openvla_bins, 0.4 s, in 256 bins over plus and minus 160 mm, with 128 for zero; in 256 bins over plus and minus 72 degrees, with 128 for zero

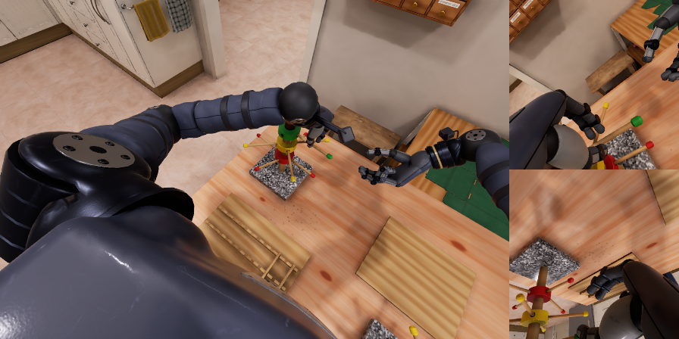R 314 -21 617, -92 -24 31, -3 83 56, 42, tips 15 18 125, 24 76 126, 7 75 125, -9 40 66, -21 39 59. L 163 -81 610, 0 51 86, -68 63 -37, 12, tips 15 -33 125, 23 -60 126, 6 -60 125, -10 -41 58, -22 -41 53. Base. Head 38 59. Camera 762, 0 -51 -86

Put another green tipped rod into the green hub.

128 128 128 128 128 128 112 128 128 128 128 128 128 128 128 128 128 128 128 128 128 128 110 172 117 118 148 152 34 128 128 128 128 128 128 128 128 128 128 128 129 129 129 131 128 128 128 128 128
